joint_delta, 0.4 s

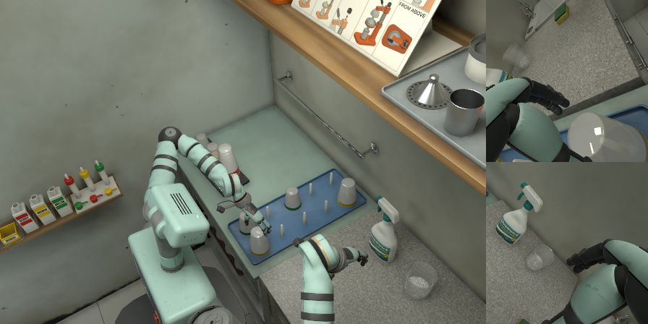R joints 111 95 -56 112 139 -116 85, 410 -298 439, 0 0 -100, 100 0 0, 81, tips 13 -10 103, 18 89 104, 3 90 105. L joints 91 82 -90 137 90 -41 27, 366 138 134, 0 0 -100, -45 89 0, 74, tips 13 4 105, 18 -82 105, 3 -82 105. Torso joints 255. Base. Camera 5 -737 1478, 26 64 -72, 87 -48 -12

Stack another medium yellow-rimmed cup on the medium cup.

R500500500500499500500500 L471474471490410528534478t500488500i500512500m500512500 B500500500
